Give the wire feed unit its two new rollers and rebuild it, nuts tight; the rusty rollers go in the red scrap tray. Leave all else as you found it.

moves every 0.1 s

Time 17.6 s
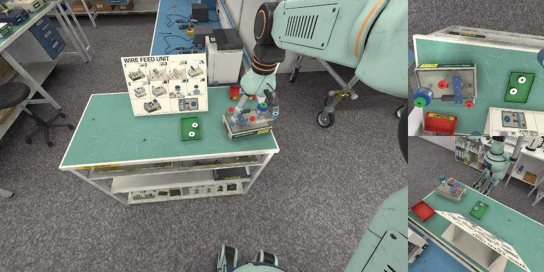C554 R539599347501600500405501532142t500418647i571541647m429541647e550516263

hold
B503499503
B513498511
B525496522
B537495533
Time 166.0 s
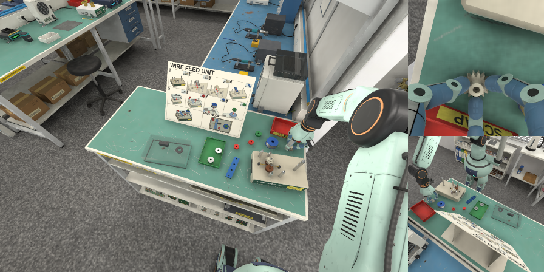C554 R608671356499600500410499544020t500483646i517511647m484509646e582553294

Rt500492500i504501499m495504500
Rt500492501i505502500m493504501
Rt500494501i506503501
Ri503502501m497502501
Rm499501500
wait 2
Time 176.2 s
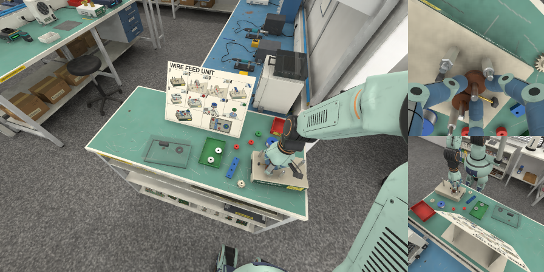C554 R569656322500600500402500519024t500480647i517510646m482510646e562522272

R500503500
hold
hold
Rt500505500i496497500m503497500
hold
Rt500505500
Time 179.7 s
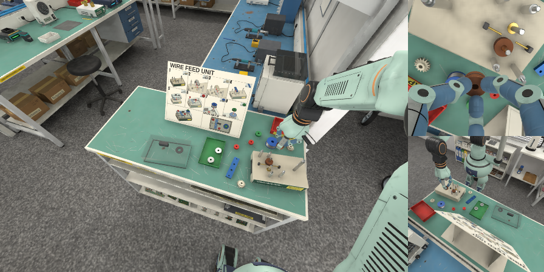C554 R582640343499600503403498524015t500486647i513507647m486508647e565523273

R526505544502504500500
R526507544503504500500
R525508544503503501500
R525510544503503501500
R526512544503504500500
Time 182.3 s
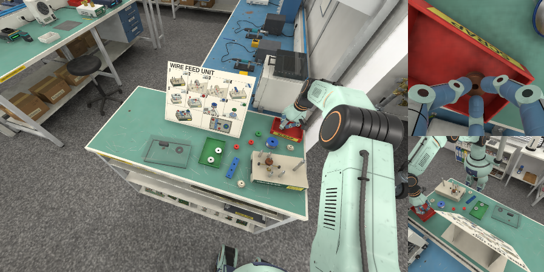C554 R606667384497600509407494537015t500486647i513507647m486508647e580570302

R500504500t500511495i487493493
Rt500507497i491495495m509494495
Rt500499499i499500498m502499498
Rt500493500i505503500m496502500
Rt500492500i506504500m495503500
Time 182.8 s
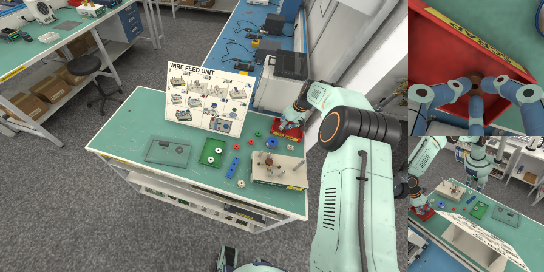C554 R606668384497600510407494537016t500484646i513508646m486508646e580571303

hold
Rt500498500
Ri501500500m499500500
hold
hold
R500491500
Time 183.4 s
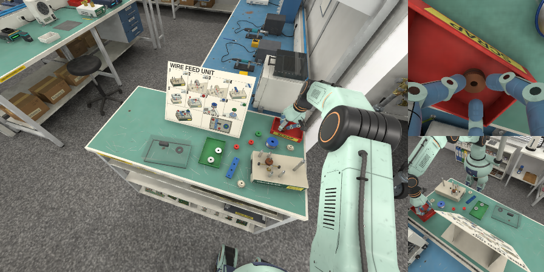C554 R606667384497600509407494537028t500478647i519511647m481511647e580571303

R499481499
R494472491
R488469481499499500500t500501500i499500500m501500500
R481470470499497500500t500504499i494497498m506497498
R476476461498496499500t500501500i499500500m501500500
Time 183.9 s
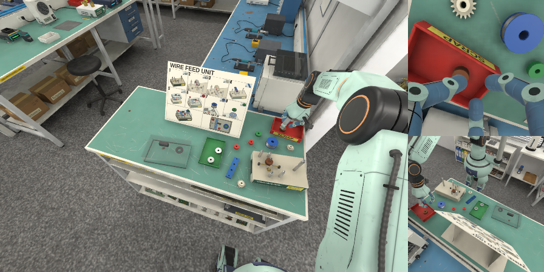C554 R599653374498600509406495535023t500480646i517510646m483510646e577553296

R473480457497495499500t500504499i495497498m505497498
R472484457497495499500t500499501i501501501m499501501
R471487456497496500500
R471489455496496500500
R471490454496495499500t500499500
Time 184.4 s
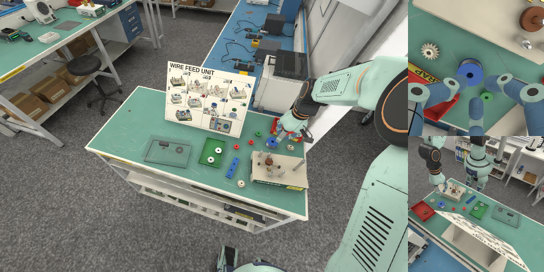C554 R584645349499600505404498527023t500480647i517510647m483510647e568531281

R471493456497495499500
R474496459497495500500
R477498464497496500500
R484501475497497500500
R490503486498498500500
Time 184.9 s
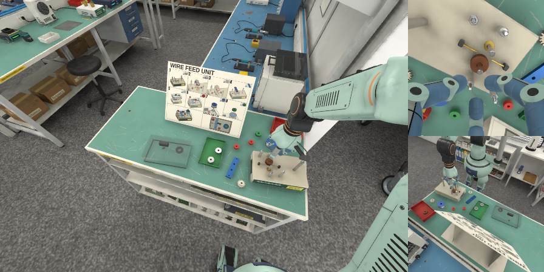C554 R572643331500600501402500519024t500480647i517510647m483510647e562520269

R496504494
R499503498
hold
hold
hold
R499504500
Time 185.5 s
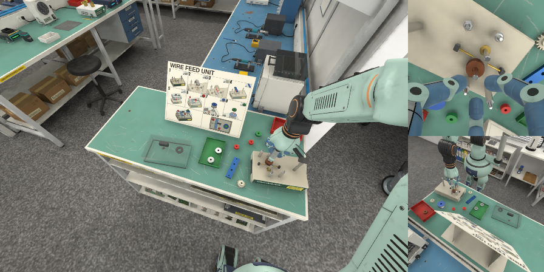C554 R571644330500600500402500519024t500480647i517510647m483510647e561520269

R499509500
R500514500
R500517500
R500518501
R500517500
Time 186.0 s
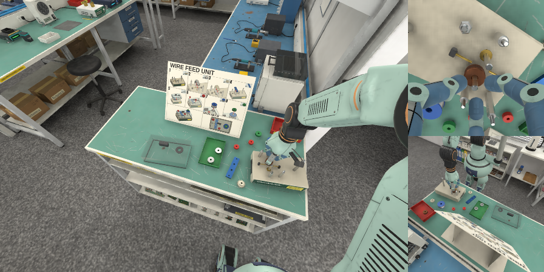C554 R571652330500600500402500519024t500480647i517510647m483510647e562523273

R500513500
R500509500
R500505500
R500503500
hold
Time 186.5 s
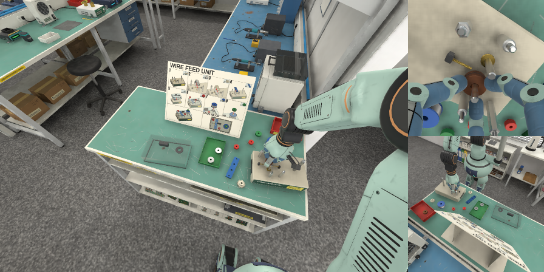C554 R571656330500600500402500519024t500480647i517510647m483510647e562526276

hold
Ri496497500m505497500
hold
Ri495497500
Rt500503499i497498498m503498498
Rt500508497i492496495m508495495
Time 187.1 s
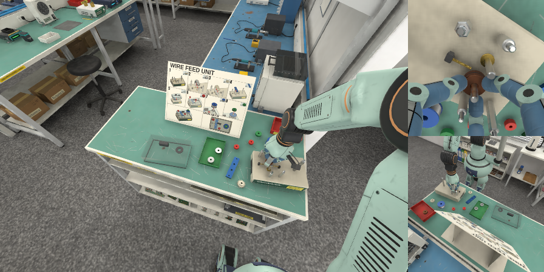C554 R571656330500600501402500519019t500480647i514508647m486508647e562525276

Rt500509497i490495495m510494495
Rt500507497i490495495m510494495
R500498500t500507497i489494494m511494494
R500494500t500508496i488493493m512493493
R500486500
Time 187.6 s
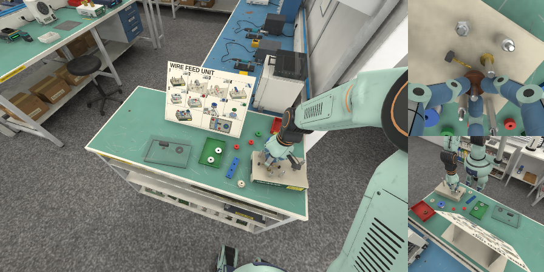C554 R571655330500600500402500519015t500484646i513508646m487507646e562525275

R500481500
R501478499
R501479500
R500484500
R500488500
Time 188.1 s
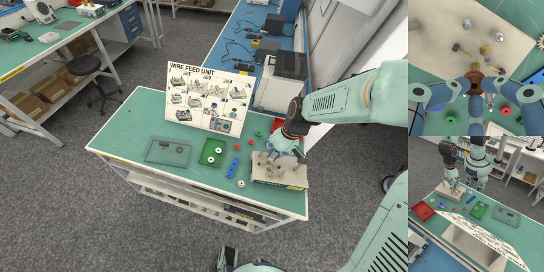C554 R571645330500600501402500519015t500484646i513507646m487507646e561520269

R500494500
R500497500
hold
hold
hold
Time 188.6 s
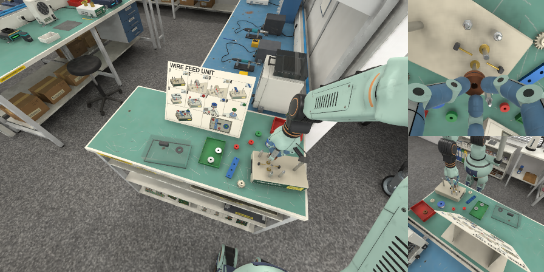C554 R571643330500600500402500519015t500484646i513507646m487507646e561519268

R504495505
R510491511500501500500
R518492520500503500500
R525496529501503500500
R531500536501504499500
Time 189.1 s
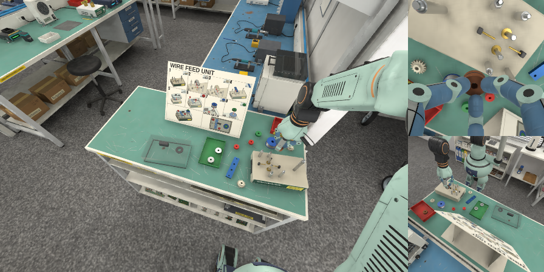C554 R580640340500600501403500523015t500484646i513507646m487507646e564522272

R534503538501504499500
R535506539501504499500
R535508539501504499500
R534510539502504499500
R534512539502504500500
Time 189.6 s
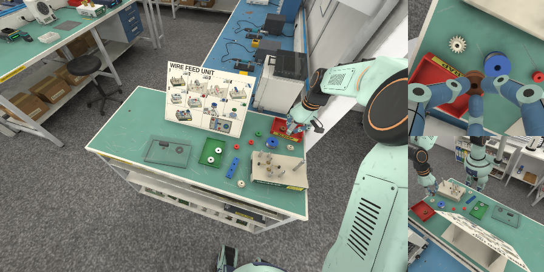C554 R599644362501600502405500530015t500484646i513508646m487507646e573538286

R534514538502504500500
R532516536502504499500
R528519532502504499500
R522520526502503499500
R514517517502502499500
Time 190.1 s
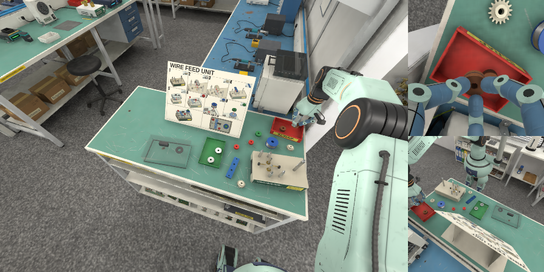C554 R614654378502600503407500537015t500484646i513507646m487507646e582562299

R507512508501502499500
R502507503
R501504501
hold
R500500500
hold
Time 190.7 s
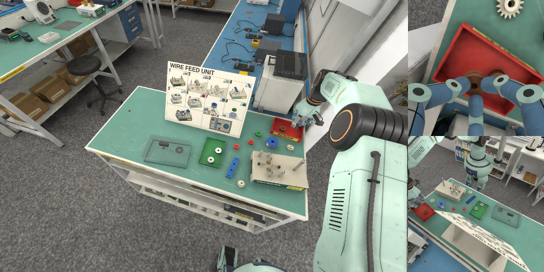C554 R616657380502600504407501538015t500484646i513507646m487507646e583567300

hold
R499502500
R499505500
R500510500
R500513500
